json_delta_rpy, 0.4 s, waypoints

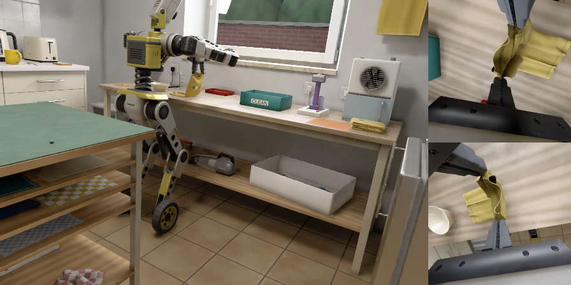R 386 -23 960, 15 18 -97, -7 -98 -19, 3. L 500 -17 959, 3 -17 -98, -5 98 -18, 3. Base. Camera -1413 -1326 1121, 82 50 -28, 54 -84 8

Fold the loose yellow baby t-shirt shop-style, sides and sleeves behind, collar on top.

{"right": {"position": {"x": 0.1, "y": -0.2, "z": 41.5}, "rotation": {"roll": 0.1, "pitch": 0.0, "yaw": 0.0}, "grip": 0.01}, "left": {"position": {"x": 0.4, "y": 0.0, "z": 41.7}, "rotation": {"roll": -0.1, "pitch": 0.0, "yaw": 0.0}, "grip": 0.00}, "base": {"forward": -0.2, "left": 0.0, "turn_left": 0.0}}
